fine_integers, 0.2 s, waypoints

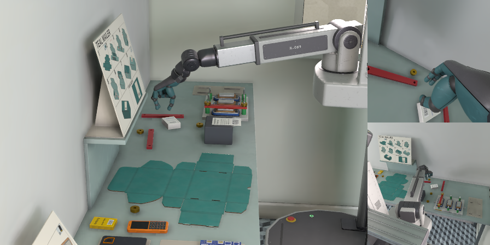R 737 171 115, 0 -1 -100, 99 -16 0, 34, tips 15 23 122, 24 72 123, 7 72 123, -9 32 78, -19 32 70. Base. Camera 229 2392 941, 17 -91 -37, -98 -19 0
73691,17124,11544,23912,20254,-202,3374,1500,2324,12223,2413,7158,12320,667,7238,12276,-904,3166,7787,-1865,3205,7005,0,0,0

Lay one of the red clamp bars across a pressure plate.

75722,22063,10218,22048,22403,-78,3380,1507,2273,12237,2411,7164,12319,664,7234,12315,-914,3161,7742,-1800,3237,7007,-6,25,0
